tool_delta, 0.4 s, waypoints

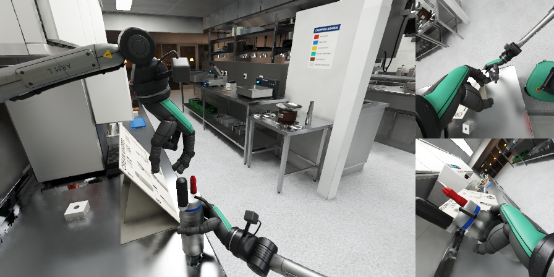R -69 420 425, -100 3 4, 4 0 100, 73, tips 15 1 124, 21 91 125, 4 88 125, -12 89 121, -27 98 106. L -83 203 342, -27 93 -25, -67 -37 -65, 39, tips 15 -20 125, 24 -74 126, 6 -74 125, -10 -41 66, -21 -39 59. Base. Camera 533, 0 39 92, 100 1 0

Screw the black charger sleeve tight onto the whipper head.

R500500498500500500523t500487499i500514499m500518500r500516500l499506497 L503506498500500500499t500500500i500501500m500500500r500500500l499500500 B500500500
